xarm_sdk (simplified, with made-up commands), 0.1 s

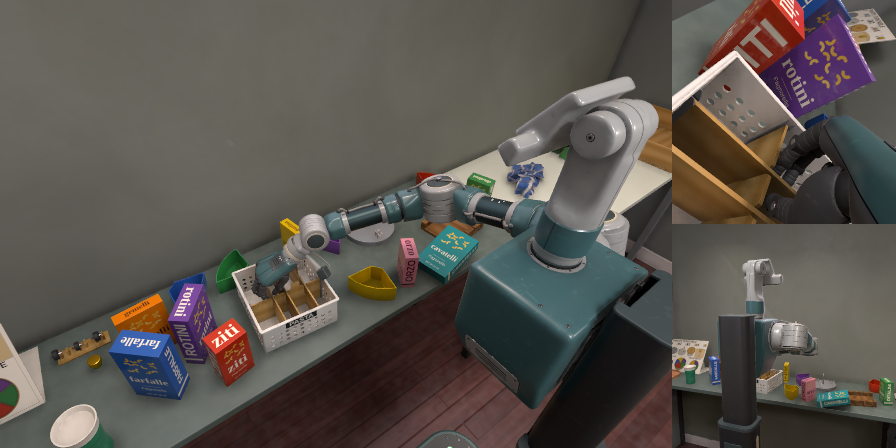R 571 252 76, 23 8 -97, 8 99 11, 12, tips 15 34 124, 24 61 126, 6 61 126, -10 41 65, -21 39 58. Base. Camera -117 509 921, 63 -43 -65, -57 -82 -1
arm.set_servo_cartesian([570.5, 251.8, 76.2, 173.8, 13.0, 174.0])
arm.set_gripper_position(107)
arm.move_thumb(14.9, 33.5, 124.4)
arm.move_index(23.7, 60.6, 125.8)
arm.move_middle(6.4, 60.6, 125.6)
arm.move_ring(-9.5, 41.1, 64.8)
arm.move_little(-21.1, 38.8, 58.4)
base.move(0.0, 0.0, 0.0)

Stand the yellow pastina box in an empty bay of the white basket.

arm.set_servo_cartesian([571.0, 252.0, 78.7, 173.8, 13.0, 174.0])
arm.set_gripper_position(111)
arm.move_thumb(15.0, 33.3, 124.4)
arm.move_index(23.7, 60.7, 125.8)
arm.move_middle(6.4, 60.8, 125.6)
arm.move_ring(-9.5, 40.1, 65.3)
arm.move_little(-20.9, 38.8, 58.6)
base.move(0.0, -0.1, 0.0)
